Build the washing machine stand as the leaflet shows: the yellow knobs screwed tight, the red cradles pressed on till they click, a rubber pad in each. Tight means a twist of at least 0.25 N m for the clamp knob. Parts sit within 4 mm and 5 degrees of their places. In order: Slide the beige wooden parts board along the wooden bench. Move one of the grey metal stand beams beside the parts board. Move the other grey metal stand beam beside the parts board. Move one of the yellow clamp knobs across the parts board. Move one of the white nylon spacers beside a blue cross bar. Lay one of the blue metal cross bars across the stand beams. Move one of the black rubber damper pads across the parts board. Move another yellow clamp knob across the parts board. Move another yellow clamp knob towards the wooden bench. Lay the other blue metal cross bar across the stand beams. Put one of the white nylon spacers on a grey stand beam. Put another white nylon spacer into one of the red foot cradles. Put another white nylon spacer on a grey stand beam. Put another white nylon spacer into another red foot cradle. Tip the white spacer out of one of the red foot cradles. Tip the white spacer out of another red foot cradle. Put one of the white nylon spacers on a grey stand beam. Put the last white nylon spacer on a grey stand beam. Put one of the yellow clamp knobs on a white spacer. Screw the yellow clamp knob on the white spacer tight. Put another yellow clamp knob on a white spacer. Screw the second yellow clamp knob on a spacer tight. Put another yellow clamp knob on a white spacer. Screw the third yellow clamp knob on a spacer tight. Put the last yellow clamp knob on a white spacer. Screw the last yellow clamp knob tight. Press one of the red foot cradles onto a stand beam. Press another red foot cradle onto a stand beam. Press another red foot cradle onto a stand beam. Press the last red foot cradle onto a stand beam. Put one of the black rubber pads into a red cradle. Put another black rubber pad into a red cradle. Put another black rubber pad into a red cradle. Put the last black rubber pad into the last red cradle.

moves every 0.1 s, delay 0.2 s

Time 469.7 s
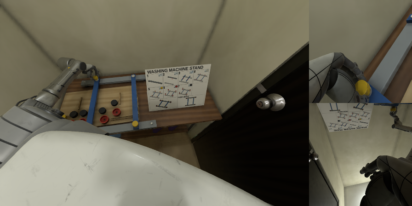C558 R571632213549418528441491580104t509490633i525612635m507613635r489613631e533604137 L383660410498600500463499407028t515472634i526428636m506427635r489456562e378602300

L500499501499545499500t501477493i499512496m500511496r500498499
L500499501499538499500t502474492i498514496m500512495
L500498500499532499500t502473491
L501498500499520500500t502472491m499513495
Lt502473491i498515495
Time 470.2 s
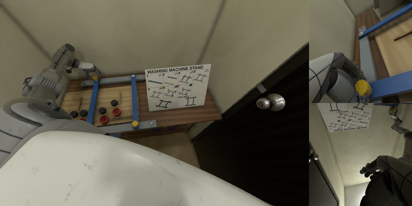C558 R571632213550418528441491580104t509490633i525612635m507613635r489613631e533604137 L382660410499600501407499462028t515472634i526429635m507427635r489453560e386590323

Lt502473491
Lt502473491
Lt501479494i498511497m500510497
Lt500493498i499504499m500504499
L501498500500499500500t500501500i500499500m500499500
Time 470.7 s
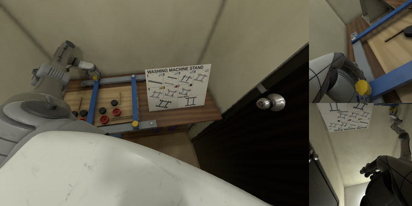C558 R571632213550418528441491580104t509490633i525612635m507613635r489613631e533604137 L383660410499600500404499473028t515472634i526429635m506427635r489453560e393585332

L501498500500498500500
L501498500500495500500i500499500m500499500
L500499500500482501500t500500499i500499500m500499500
L500499499501469501500t500502500i500497500m500497500
L500498498501460500500t500503500i499497500m500497500
L500498498502454499500i499497500
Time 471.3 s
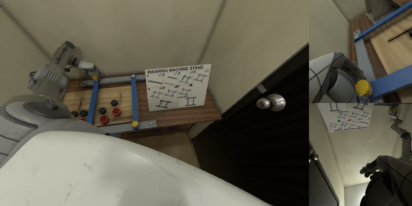C558 R571632212550418528441491580104t509490633i525612635m507613635r489613631e533604137 L382660410498600499407498463033t514475634i527426636m506425635r489453560e389588326

L502499498502450499500t500501500r500502504e481521451
L503499498502447499500r500501505e498534458
L503499500502445500500t500499500r500501506
L502499501502444501500r500501506e528545483
L501499501502444501500r500501505
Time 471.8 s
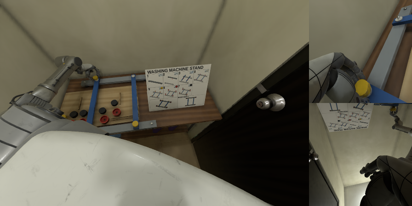C558 R572632212549418528441491580104t509490633i525612635m507613635r489613631e534604137 L383659410499600498463498407039t514477634i526422636m507422635r489455563e377600302

L501500500502444501500r500502504
L501500500501444502500r500501502
L502500500500444502500
L502500500500444502500
L502500500500444502500
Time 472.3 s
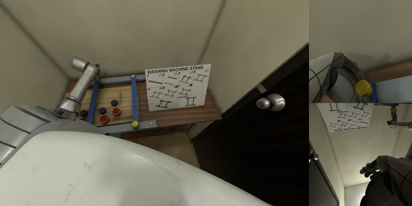C558 R571632213550418528441491580104t509490633i525612635m507613635r489613631e533604137 L382659410501600500558500418038t514476634i526422636m507422635r489457571e396619301

L502499500499449502500e540490545
L503499500499469501500
L501498499499488501500
hold
hold
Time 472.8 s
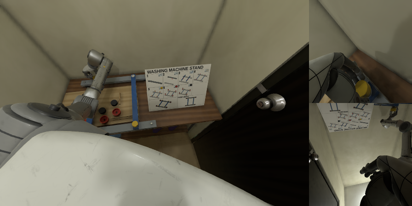C558 R571632212550418528441491580104t509490633i525612635m507613635r489613631e533603136 L382659410500600501599500490038t514476634i526422636m507422635r489457571e415619319

hold
Li500501500
L501499499500501500500t500497500i500505500m500504500
L501499499500502500500t501496500i500506500m500505500
L500499499500502500500t501496500i500506500m500505500
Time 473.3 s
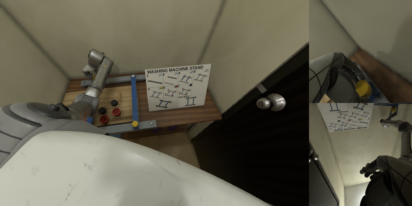C558 R571632212550418528441491580104t509490633i525612635m507613635r489613631e533604137 L382659410499600500600501492038t514476634i526422636m507422635r489457571e416619320

L500499499500506500500t500500501i500502500m500501500
L501499499500523500500t501485497i499508498m500507498r500500499
L501499499500542500500t503469490i498515495m500514494r500500497
L500499498500553500500t504460484i497520493m500518492
L500498499500556500500t504464486i497519494m499516493r500500497e452494460
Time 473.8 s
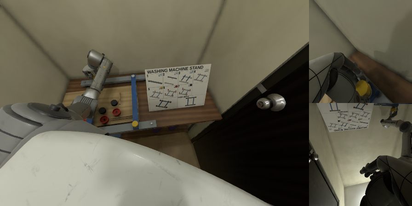C558 R571632212550418528441491580104t509490633i525612635m507613635r489613631e533604137 L382659410499600500597501477031t515474634i526427636m506427635r489457571e413620316

L500498499500556500500t504465486i497520493m499517493r500500497
L500498499500555499500t503467488i497519494m499516494r500500497
L501498499500555499500t503471490i498517495m500514495r500500497
L501499499500556499500t502474492i498515496m500512496r500499497
L500499499500556499500t502476492i498514496m500511496r500499497
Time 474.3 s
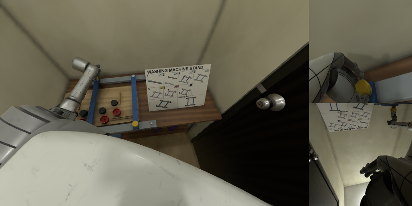C558 R571632213549418528441491580104t509490633i525612635m507613635r489613631e533604137 L383660410498600499536500407027t515472634i526428635m506428635r489456566e391616299

L500499499499555498500t501478494i498513497m500510497r500499497
L500499499499554499500t501480494i498512497m500509497r500499498e499469537
L500499500499553499500t501481495
L501499500499547499500t501482495r500498499
L501499500499539499500t501481495
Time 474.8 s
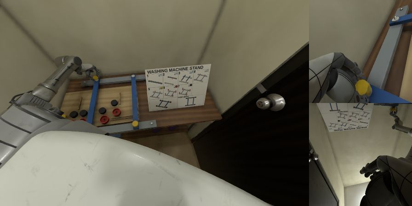C558 R571632213549418528441491580104t509490633i525612635m507613635r489613631e533604137 L383660410497600500443498418028t515472634i527428636m506428635r489455561e377596306

L500499500499534499500t501480494
L501498499499524500500t501479494
L502498499499512500500t501478494i497513497m500510497
L501498499t502476492i497514496m500511496
Lt502475492
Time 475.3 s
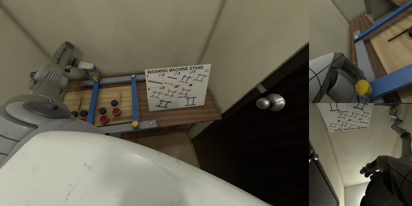C558 R571632212550418528441491580104t509490633i525612635m507613635r489613631e533604137 L382660410500600501404500471028t515472634i527428636m506428635r489453560e392586330

Lt501477493i498513496m500510496
Lt501489498i499506499m500505499
L501498499500499501500t500501500i500500501m500500501
L501498499500498501500i500499500m500499500
L501499499500497500500
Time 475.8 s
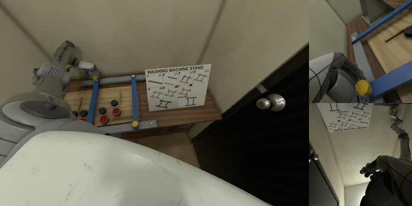C558 R571632212550418528441491580104t509490633i525612635m507613635r489613631e533604137 L383660410500600500404500474028t515473634i526428636m507428635r489453560e394585333

L500500499500488500500t500500499i500499499m500499499
L500499499500474500500t500501500i500498500m500498500
L500499498501464500500t499503500i500495500m500496500
L500498497501456500500t499504500i500496500
L501498497501451500500t500502500i500498500
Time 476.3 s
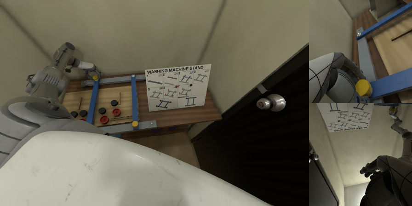C558 R571632212550418528441491580104t509490633i525612635m507613635r489613631e533604136 L382660410498600499410498456033t514475634i526426636m507426635r489453560e387590323

L503498498502448500500t500499500i500499500m500499500r500502504e490528454
L503499499503446500500r500501505e508540464
L502499500503444500500i499500500r500501506
L501499501503444501500r500501506
L501500501502444501500r500501505
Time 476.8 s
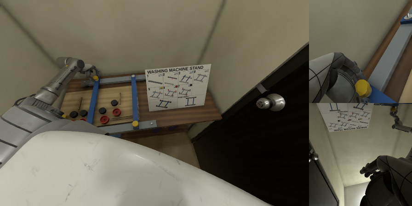C558 R572632213550418528441491580104t509490633i525612635m507613635r489613631e533604137 L383660410499600498475498403039t514477634i526422636m507423635r489455563e378603300

L502500500501444501500r500501504
L502500500500444501500r500501502
L502500500500444502500
L501499500500445502500
L501499500499445502500
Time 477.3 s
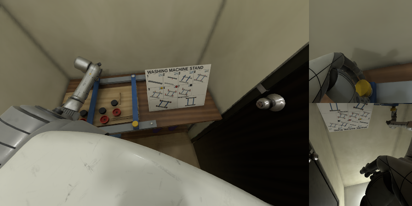C558 R571632213550418528441491580104t509490633i525612635m507613635r489613631e533604137 L382660410501600500567499426038t514477634i525422636m507423635r489456571e399620303

L502499499499460502500
L503498499499481502500
hold
hold
hold
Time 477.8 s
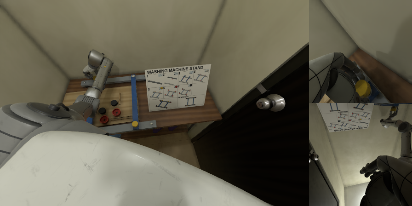C558 R571632212550418528441491580104t509490633i525612635m507613635r489613631e533604137 L382660410499600501600501491039t514477634i525422636m507423635r489457571e417619319

hold
L501499500500501500500t500497500i500504500m500502500
L500499500500502500500t501495500i500507499m500505500
L500499499500503500500t501495500
L500498498500506500500t500499500i500505500m500505500
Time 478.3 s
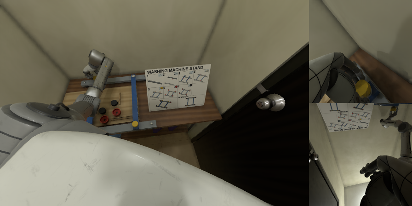C558 R571632212550418528441491580104t509490633i525612635m507613635r489613631e533604137 L383660410499600500600501491037t514476634i525423636m507423635r489457571e417619320

L500498498500523500500t501492498i500504499m500503499e479507479
L500499499500542500500t502475493i499512497m500510496r500500498
L500499498500553500500t504461485i498518494m499517492r500500497
L500498498500556499500t505460483i497518493m499517492r500500497e451495460
L500498498500556499500t505460484i497519494m499518493r500500497
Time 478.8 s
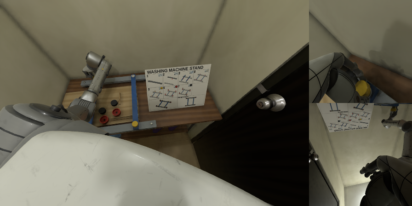C558 R571632212550418528441491580104t509490633i525612635m507613635r489613631e533604137 L382660410499600499592501460029t515473634i526429635m507427635r489457571e410621312

L500498499500556499500t504463485i497518494r500500497
L499498499500556499500t504465487i498517495m500517494r500500497
L499498499500556499500t503469489i498515496m500515495r500500497
L499499499500555499500t502472491i498513496m501513495r500499497
L499499499500555499500t502475493i498511497m500512496r500499497
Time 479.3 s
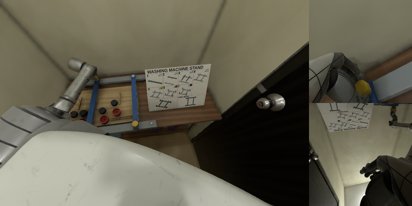C558 R571632213549418528441491580104t509490633i525612635m507613635r489613631e533604137 L383660410498600499517499401027t515472634i526429635m506428635r489456565e386613298

L499499500499555499500t502478493i498510497m500510496
L499499500499554499500t501479494r500499498
L500499501500546499500t501481495i499509498m500509497
L500498501500538499500t501479494i499511497m500511497r499498499
L500499501499534500500t502475493i498512497m500511496
